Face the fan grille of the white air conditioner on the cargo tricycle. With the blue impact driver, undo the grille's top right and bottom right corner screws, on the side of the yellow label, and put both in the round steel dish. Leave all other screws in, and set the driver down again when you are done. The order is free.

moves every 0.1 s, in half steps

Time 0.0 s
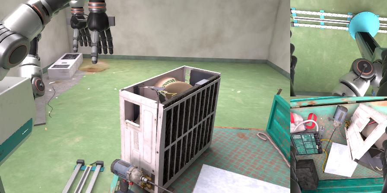C523 R463550458500600500509500600126t500425645i523574647m500574647r477574647e408532407 L424558536500600500492500400126t500576645i523426647m500426647r477426647e354532569

hold
R500496500e500496500 L500496500
R500482500e500482500 L500482500e500482500
R500466500e500466500 L500468500e500466500
R499456502e500460504 L500456500e501458498
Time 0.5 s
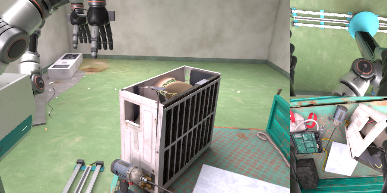C523 R463544457500600500509500600126t500425645i523574647m500574647r477574647e408528407 L424552537500600500492500400126t500576645i523426647m500426647r477426647e354528569

R498500499e502494494 L498500499e499496502
Re500518496 Le499520502
R503508499
hold
hold
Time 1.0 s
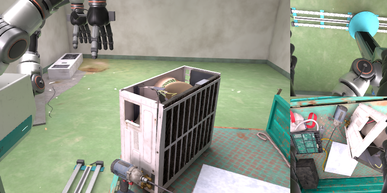C523 R463545458500600500509500600126t500425645i523574647m500574647r477574647e408529407 L424553537500600500492500400126t500576645i523426647m500426647r477426647e354528569

hold
B500502499
B500506497
B500512495
B500518492
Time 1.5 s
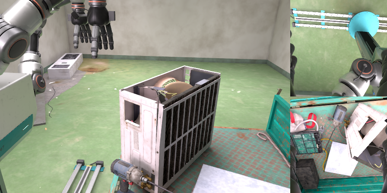C523 R463545459500600500510500600126t500425645i523574647m500574647r477574647e407528409 L425553538500600500490500400126t500576645i523426647m500426647r477426647e355528571

B500524489
B500530487
B499536484
B498541482
B498545480
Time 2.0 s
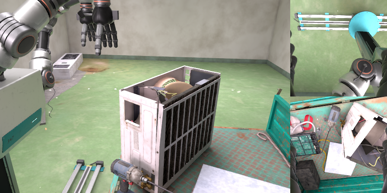C523 R465545471500600500516500599126t500425645i523574647m500574647r477574647e407528423 L432553553500600500484500401126t500576645i523426647m500426647r477426647e364528588

B497549478
B496554476
B495558474
B493561473
B491564472
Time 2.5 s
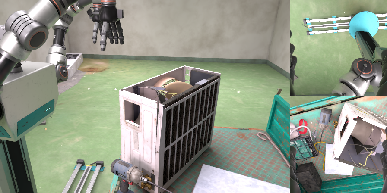C523 R468545492500600500525500597126t500425645i523574647m500574647r477574647e405528449 L443553576500600500475500403126t500576645i523426647m500426647r477426647e378528617

B489566471
B488567470
B486568469
B484569469
B483569469
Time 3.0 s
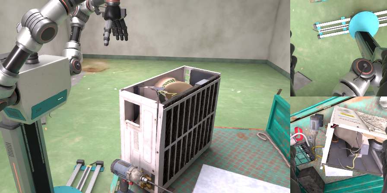C523 R469545516500600500537500593126t500425645i523574647m500574647r477574647e402528481 L455553603500600500463500407126t500576645i523426647m500426647r477426647e395528651

B481568470
B479566470
B478564470
B478562471
B478559473
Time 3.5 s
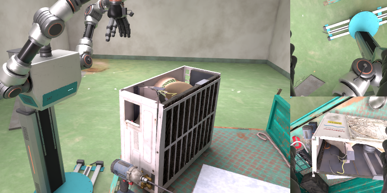C523 R469545541500600500547500588126t500425645i523574647m500574647r477574647e398528514 L464553629500600500453500412126t500576645i523426647m500426647r477426647e411528683

L503500499 B477555474
B477551475
B479547477
B479542479
B480537481
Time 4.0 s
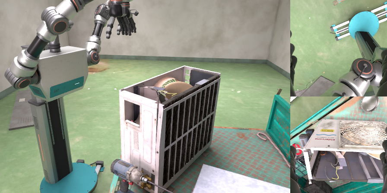C523 R467545560500600500555500583126t500425645i523574647m500574647r477574647e395528540 L471553648500600500445500416126t500576645i523426647m500426647r477426647e424528708

B483533483
B485528486
B487523488
B490518491
B492513493
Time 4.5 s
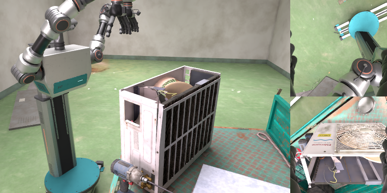C523 R466545571500600500559500581126t500425645i523574647m500574647r477574647e393528555 L474553658500600500441500419126t500576645i523426647m500426647r477426647e431528721

B495508496
hold
hold
hold
hold
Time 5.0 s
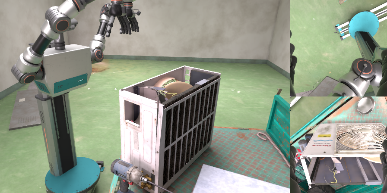C523 R466545571500600500559500580126t500425645i523574647m500574647r477574647e393529557 L475553658500600500441500419126t500576645i523426647m500426647r477426647e432528723

hold
hold
hold
hold
hold
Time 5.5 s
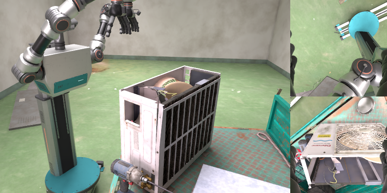C523 R466545571500600500559500580126t500425645i523574647m500574647r477574647e393529557 L475553659500600500441500419126t500576645i523426647m500426647r477426647e432528723

Li500498499r500498499
Li500490495r500490495
Li500486493r500486493
Li500480489r500480489
Li500484491r500484491
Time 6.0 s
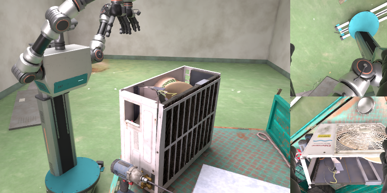C523 R466545571500600500559500580126t500425645i523574647m500574647r477574647e393529557 L475553659500600500441500419126t500576645i523410638m500426647r477410638e432528723

Li500487491r500487491
Li500491492r500491492
hold
hold
L499500497
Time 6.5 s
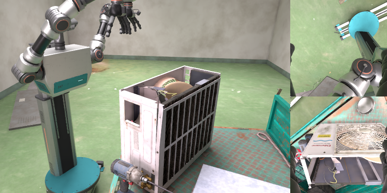C523 R466545571500600500559500580126t500425645i523574647m500574647r477574647e393529557 L475553659500600500441500419126t500576645i523398629m500426647r477398629e432528723

L499502490496498502500i500499500r500499500
L498508477490496505500
L497512463481494507500
L495512447475492510500
L491510435469488516500
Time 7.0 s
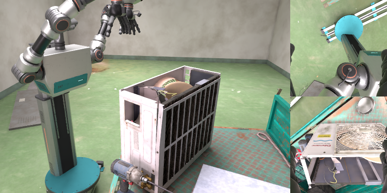C523 R466545571500600500559500580126t500425645i523574647m500574647r477574647e393529557 L473556648493599484446483418126t500576645i523397629m500426647r477397629e435529723

L485508422463482521500
L481502410457476530500
L479492402454470539500
L482478398451462552500
L488464400452454564500
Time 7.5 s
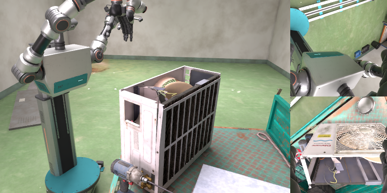C523 R466545571500600500559500580126t500425645i523574647m500574647r477574647e393529557 L468553621471576442486437424126t500576645i523398630m500426647r477398630e443533724

L499452405453448577500
L517444414457444591500
L541444424462440604500
L570452435470436618500e550550515
L596468450477436633500e551554516
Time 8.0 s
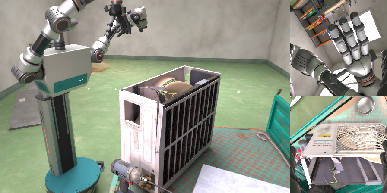C523 R466545571500600500559500580126t500425645i523574647m500574647r477574647e393529557 L479537598471518406583456465126t500576645i523398630m500426647r477398630e454542726

L615494464485440640500
L622524476489446640500
L614546485493454638500
L600562492498462634500
L581572495498470627500e531542503
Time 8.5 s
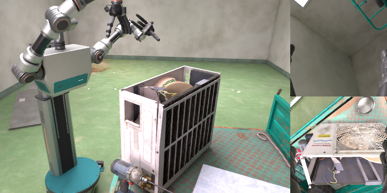C523 R466545571500600500559500580126t500425645i523574647m500574647r477574647e393528557 L510547593508499400568573505126t500576645i523398630m500426647r477398630e465553727

L562576496497476621500e531542500
L543578496498482615500e528540501
L525576497500486609500e526536500
L509574496500490604500e520530498
L493574496502494598500e517522496
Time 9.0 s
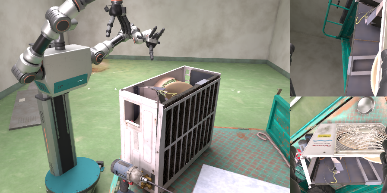C523 R466545571500600500559500581126t500425645i523574647m500574647r477574647e393529557 L518569591516513402467594506126t500576645i523398630m500426647r477398630e473563727

L477570495505498593500e514522500
L464564494506500587500
L457556494506502580500
L453546496507504571500
L451538499507506564500e507516500
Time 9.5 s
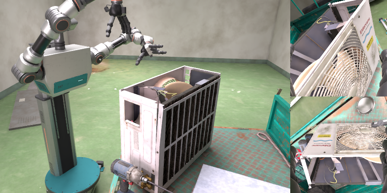C523 R466545571500600500559500580126t500425645i523574647m500574647r477574647e393528557 L507585590500525403410543511126t500576645i523398630m500426647r477398630e476570727

L452528501507506556500
L455520500507506549500
L461514501506506539500
L470510502504506531500
L477506502503504521500
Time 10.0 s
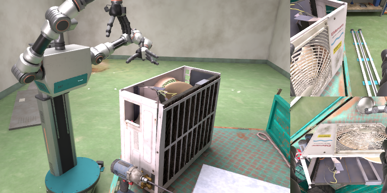C523 R466545571500600500559500580126t500425645i523574647m500574647r477574647e393529557 L495590590485526405401503516126t500576645i523398630m500426647r477398630e478573727

L487504501501502513500
hold
hold
hold
L500500500
R504500490501500498500
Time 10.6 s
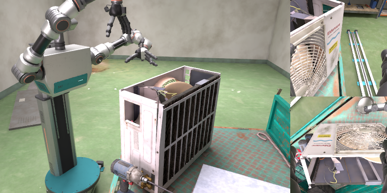C523 R466545571500600500559500581126t500425645i523574647m500574647r477574647e393529557 L494590590484526405401500517126t500576645i523398630m500426647r477398630e478573727

R512498458502500494500
R525500409503498488500
R536506354505498482500
R539518304503498476500
R533532265499500476500e481528374
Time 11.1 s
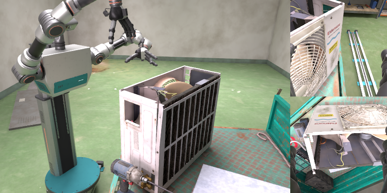C523 R475548534516599503557488581126t500425645i523574647m500574647r477574647e392532538 L494590590484526405401500517126t500576645i523398630m500426647r477398630e478573727

R519552242493500477500e473540371
R500570235488500478500e461552367
R480584241483500482500e455560372
R464590266480500490500e451562391
R456584308480500494500e454552412
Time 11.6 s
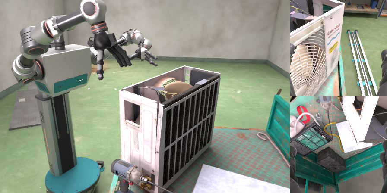C523 R471570465530595492555490583126t500425645i523574647m500574647r477574647e383547504 L494590590484526405401500517126t500576645i523398630m500426647r477398630e478573727

R459566360483500496500
R472540418489500498500
R487516468
hold
R502498501497500501500
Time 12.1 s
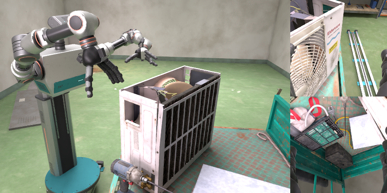C523 R466577449531594486555494584126t500425645i523574647m500574647r477574647e377553495 L494590590484526405401500517126t500576645i523398630m500426647r477398630e478573727

hold
R500504500t500501500i500499500m500499500r500499500
R509536501t500507500i500493500m500493500r500493500
R520576506t500512500i500488500m500488500r500488500
R528598508t500511500i500489500m500489500r500489500e490530475
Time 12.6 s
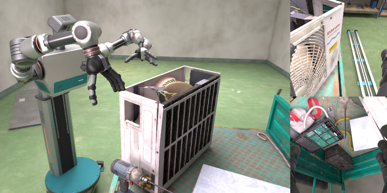C523 R469588450530594486555495584114t500433646i523565647m500565647r477565647e376556492 L494590590484526405401500517126t500576645i523398630m500426647r477398630e478573727

R529602507t500509499i500491499m500491499r500491499e497532479
R528600508t500506499i500496499m500496499r500496499e503536481
R526600507t500499500i500501500m500501500r500501500e506538483
R526600507t500508502i500494501m500494501r500494501e509540486
R526600507t500499500i500499500m500499500r500499500e514542490
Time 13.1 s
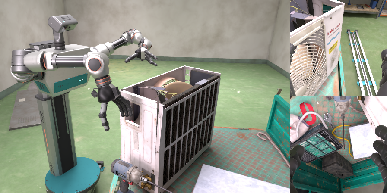C523 R477617452530594486555495584101t500439646i523558647m500558647r477558647e377566487 L494590590484526405401500517126t500576645i523398630m500426647r477398630e478573727

R528602508t500504500i500497500m500497500r500497500e519544493
R528600508t500516500i500492500m500492500r500492500e522546495
R528598508t500500499i500501500m500501500r500501500e524546499
R525598509e523548501
R522588507e522546502
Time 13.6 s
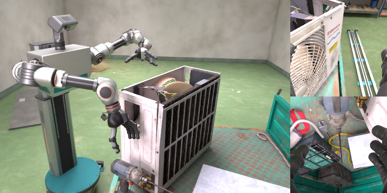C523 R484645455530594486555495584095t500443646i523556647m500556647r477556647e384579487 L494590590484526405401500517126t500576645i523398630m500426647r477398630e478573727

R520574506e525538506
R512546503
hold
R500500500
hold
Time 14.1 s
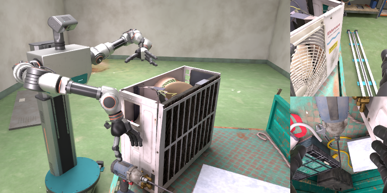C523 R487653455531594486555495584099t500441645i523557647m500557647r477557647e387585488 L494590590484526405401500517126t500576645i523398630m500426647r477398630e478573727

hold
L498500499
L497498498
L496498500
hold
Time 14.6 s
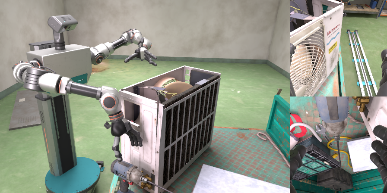C523 R487653455531594486555495584099t500441645i523557647m500557647r477557647e387585488 L493590590484526405401500517126t500576645i523398630m500426647r477398630e478573727

hold
R500506500t500501500
R498536499t500505500i500496500m500496500r500496500
R496570500
R496584500i500496500m500496500r500496500
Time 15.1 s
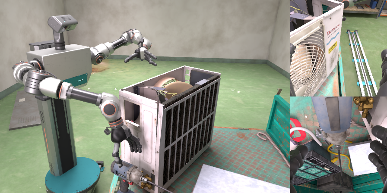C523 R486661455530594486555495584094t500443645i523555647m500555647r477555647e387589487 L493590590484526405401500517126t500576645i523398630m500426647r477398630e477573727

R498584499t500503500i500496500m500496500r500496500e506538502
R498578499i500496500m500496500r500496500
R500570500t500502500i500496500m500496500r500496500
R499558502t500503500i500497500m500497500r500497500
R500544500t500503500
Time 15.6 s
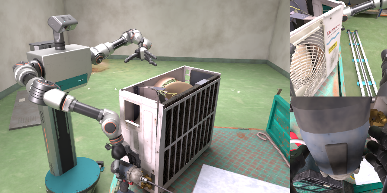C523 R486682455530594486555495584086t500447645i523550647m500550647r477550647e390600488 L494590590484526405401500517126t500576645i523398630m500426647r477398630e477573727

R501524498t500502500
Rt500512500i500493500m500493500r500493500
Rt500501500i500499500m500499500r500500499
Rt500511500i500494500m500494500r500494500
Rt500498500i500498500m500498500r500498500
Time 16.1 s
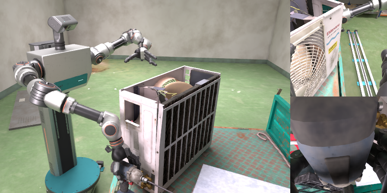C523 R486684455531594486555495584074t500454645i523545647m500545647r477546646e390603488 L493590590484526405401500517126t500576645i523398630m500426647r477398630e477573727

Rt500504500i500492500m500492500r500492500
Rt500507500i500488500m500488500r500488500
Rt500510500i500488500m500488500r500488500
Rt500511500i500488500m500488500r500488500
Ri500495500m500501500r500498500
